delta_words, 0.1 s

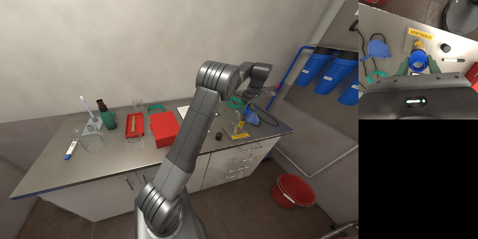R 394 415 586, 0 100 0, -82 0 -58, 47. Base. Camera 610, 0 64 77, 100 0 0

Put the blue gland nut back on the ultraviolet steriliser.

R down 5 near 1 close 10 B500500500
